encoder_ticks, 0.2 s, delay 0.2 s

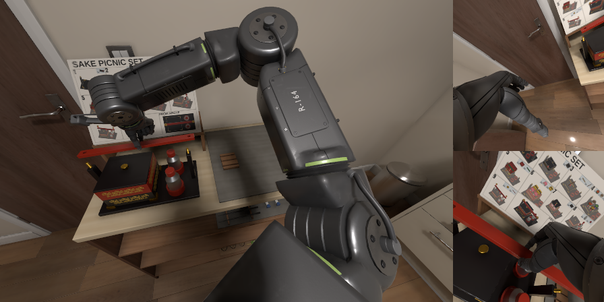R joints 128 26 -121 103 82 -72 107, 560 -100 1030, 6 12 -99, 87 -50 -1, 11, tips 13 22 104, 13 54 106, 6 37 55, -8 35 49, -18 34 44. L joints 9 118 18 114 108 -69 32, 429 343 1162, 0 0 -100, -100 0 0, 81, tips 13 10 103, 18 -89 104, 3 -90 105, -11 -90 102, -24 -88 86. Torso joints 652. Base. Head -42 43. Camera 115 -54 1329, 54 -50 -68, -67 -74 0
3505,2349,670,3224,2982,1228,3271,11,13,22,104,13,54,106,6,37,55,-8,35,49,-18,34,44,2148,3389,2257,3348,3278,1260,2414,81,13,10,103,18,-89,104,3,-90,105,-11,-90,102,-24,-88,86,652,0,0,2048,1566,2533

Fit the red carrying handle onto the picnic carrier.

3465,2321,667,3212,2947,1245,3309,0,14,28,103,14,47,104,6,38,55,-8,36,48,-18,34,45,2150,3388,2256,3349,3278,1259,2414,81,13,10,103,18,-89,104,3,-90,105,-11,-90,102,-24,-88,86,653,0,0,2048,1567,2533
